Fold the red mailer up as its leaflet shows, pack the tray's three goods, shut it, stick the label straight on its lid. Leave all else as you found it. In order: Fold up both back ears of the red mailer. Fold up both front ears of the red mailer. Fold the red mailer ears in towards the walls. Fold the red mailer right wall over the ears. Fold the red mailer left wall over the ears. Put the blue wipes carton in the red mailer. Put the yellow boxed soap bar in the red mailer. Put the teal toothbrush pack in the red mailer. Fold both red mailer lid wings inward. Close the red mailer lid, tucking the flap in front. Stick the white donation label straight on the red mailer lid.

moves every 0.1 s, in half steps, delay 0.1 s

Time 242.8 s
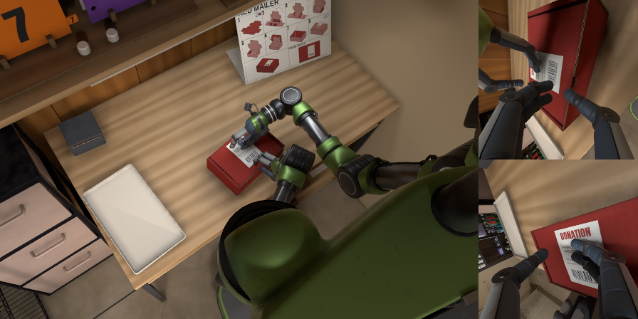C564 R521787401447579470568561540039t500476646i512533649m488533649e605736350 L540787378449571548552571452016t500517645i512484646m488484647e523743282

R546490454i500506500m500508501 L437458387500502502500
R549498449i500500499m500502500 L427458389
R538508460i500488498m500487498 L423458391
R524516476i500485498m500484498 L423458393
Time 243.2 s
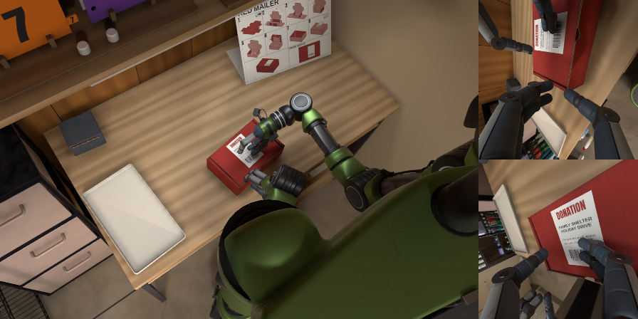C564 R530787393447579470569561539040t500476646i512533648m488535649e611740341 L527778357449571549551571451016t500517645i512484646m488484647e514742262

R510522490m500485498 L423458393500502500500
R504524496i500493499 L427460401
R502520498m500496499 L449472429
R502512498i500498500
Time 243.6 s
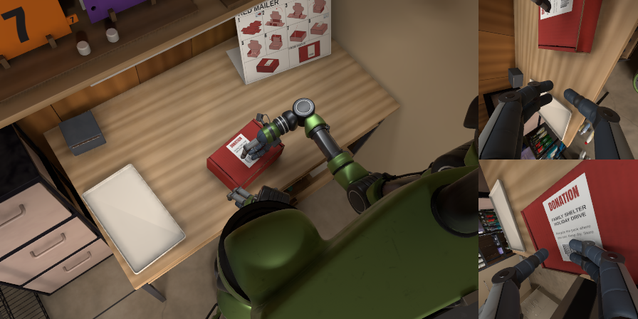C564 R530790392447579470568561539029t500476646i512523646m488523647e611740341 L516773342450571550551570451016t500517645i512484646m488484647e509736242

L494496488
hold
R500506498i500503501
Ri500504501m500503501
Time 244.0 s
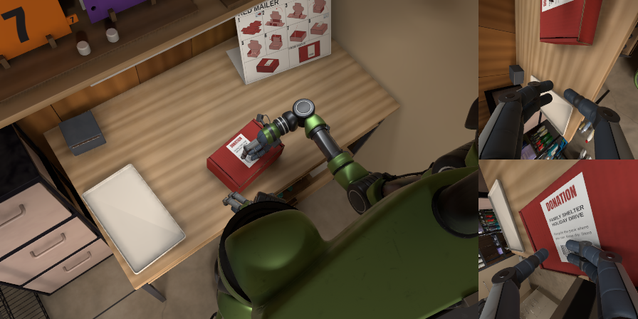C564 R531790392447579470569561540026t500476646i512519646m488520646e611740341 L515772341450571550551571451016t500517645i512484646m488484647e509736241

Ri500505501m500504501
Ri500506502m500505501
Ri500507502
Ri500507502m500506502
Ri500508502m500506502 L502500498
Rm500507502
Ri500509502
Rm500507502
Ri500510503m500508502
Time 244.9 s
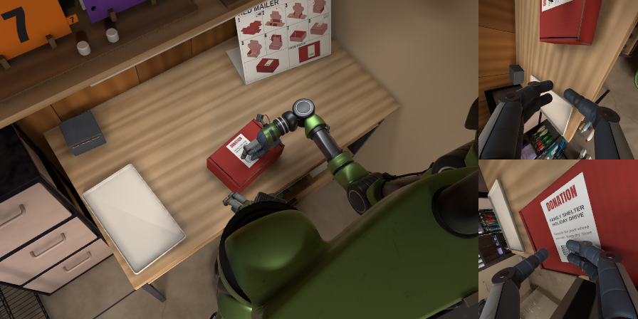C564 R530790392447579470569561540028t500476646i512521646m488521646e611740341 L515772341450571550551571451016t500517645i512484646m488484647e509736241

hold
Ri500511503m500508502
R500496498t500492500i500520502m500517502 L500498498t500509501i500491501m500491500
R500476498t500483500i500531500m500528500 L500496500t500517501i500482501m500482500
R508454504t500481500i500538499m500535499 L500494500t500522500i500478500m500478500
R522436516i500534497m500531497 L502492500
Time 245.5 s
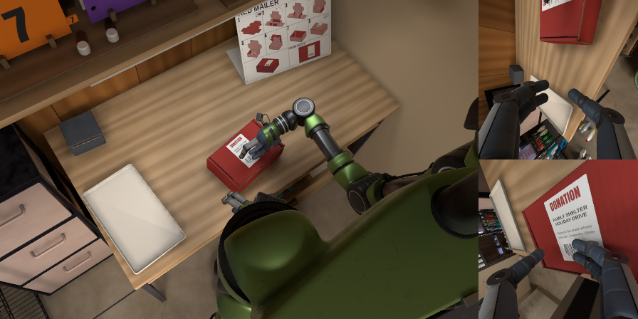C564 R530787392447579470569561540061t500463646i512541647m488542647e611740340 L515772341450571550551571451044t500531646i512470647m488470647e509736241

R544432532i500523496m500516498 L502492498
R565438547i500498499m500495500 L502490498t500503500
R581450557i500486501m500487501 L502492498
R587458563i500483502m500487501 L502492498
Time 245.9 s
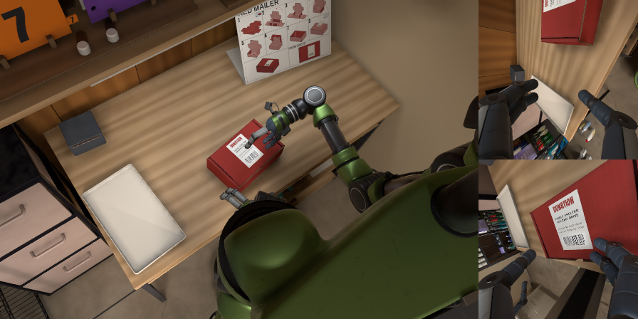C564 R540776399446579470569561539079t500457646i512555645m488551646e613740343 L515771341450571550551571451062t500540646i512461646m488461647e509736241

R589462567 L502492498
R589462567i500494501 L500492498
R589462565500502500500 L500492498
R589462563500506500500 L500492498
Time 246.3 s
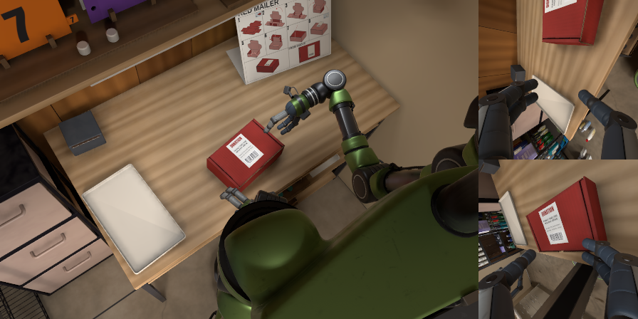C564 R555770411446579470568562539070t500456646i512544647m488544646e615738350 L515769341450571550551571451062t500540646i512461646m488461647e509736241

R573468551500508502500
R544480532 L502496498
hold
hold
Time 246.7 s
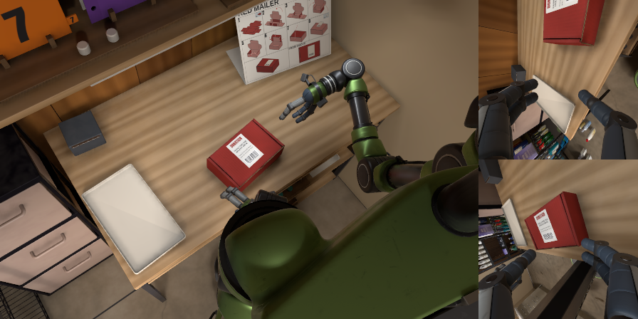C564 R564766418444578472569562537070t500456646i512543647m488544646e618736355 L516769341450571550551571451062t500540646i512461646m488461647e509736242

R500498498
hold
hold
hold
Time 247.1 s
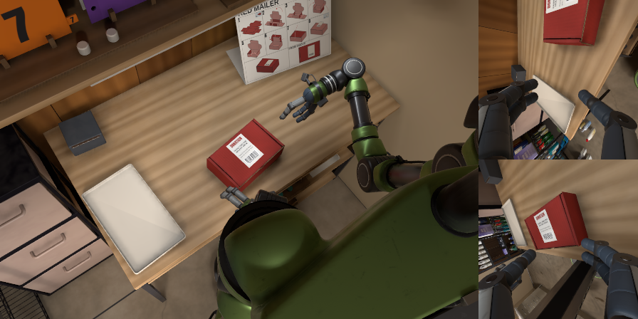C564 R564766418444578472569562537070t500456646i512543647m488544646e618736355 L516769341450571550551571451062t500540646i512461646m488461647e509736242

hold
hold
hold
hold
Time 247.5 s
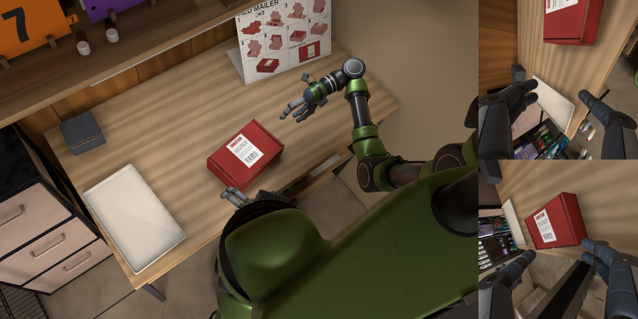C564 R564766418444578472569562537070t500456646i512543647m488544646e618736355 L516769341450571550551571451062t500540646i512461646m488461647e509736242

hold
hold
hold
hold
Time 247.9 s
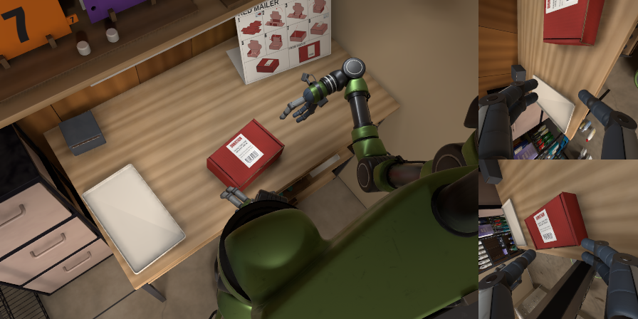C564 R564766418444578472569562537070t500456646i512543647m488544646e618736355 L516769341450571550551571451062t500540646i512461646m488461647e509736242

done
